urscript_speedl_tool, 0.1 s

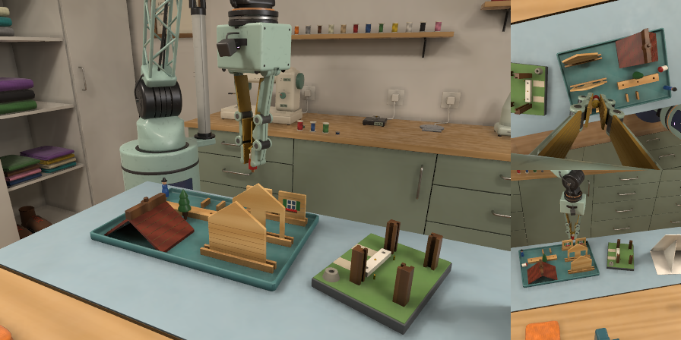R -5 200 690, -1 100 0, -70 -1 72, 16. Base. Camera 382, 0 32 95, 100 0 0

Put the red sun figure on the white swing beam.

speedl(in_tool([-0.062, -0.223, 0.008, 0.00, 0.00, 0.00]), a=5)
rq_move(241)
set_base([0.000, 0.000, 0.00])
